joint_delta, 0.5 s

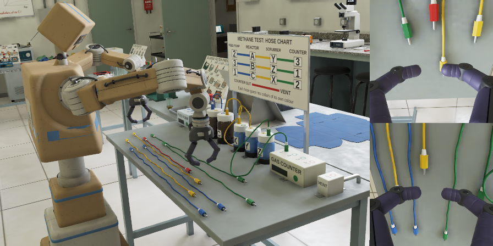R joints 109 41 -116 97 -74 11 144, 413 -330 78, 0 0 -100, 100 0 0, 26, tips 0 -22 130, 0 21 130. L joints 109 45 -117 96 -74 10 141, 410 357 75, 0 0 -100, -100 -1 0, 26, tips 0 22 130, 0 -21 131. Torso joints 443. Base. Camera -184 -1542 629, 39 88 -28, 90 -42 -7

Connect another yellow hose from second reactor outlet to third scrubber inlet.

R499501499498501500498499i500500500 L500497500498499501501501t500500500i500500500 B483532510
